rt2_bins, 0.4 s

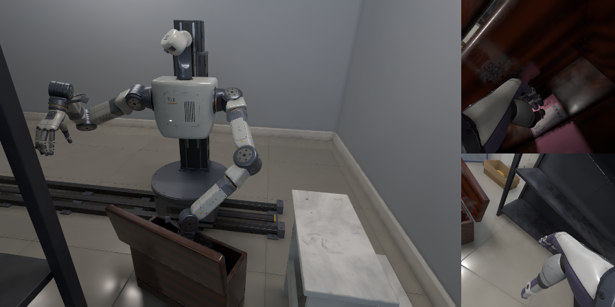R 374 -433 584, 0 0 -100, 100 0 0, 96, tips 15 -12 123, 21 106 124, 4 106 125, -13 107 122, -28 104 102. L 524 62 138, -28 13 -95, -86 41 31, 5, tips 15 -38 123, 21 -58 125, 4 -58 125, -13 -54 121, -27 -56 109. Base. Camera 1242 286 983, -91 -5 -42, -6 100 2

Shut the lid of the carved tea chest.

0 128 128 128 128 128 128 0 128 128 128 128 128 128 128 128 128 128 128 128 128 128 128 128 128 130 128 128 128 214 128 133 129 128 125 129 128 125 129 128 122 128 128 121 128 128 128 128
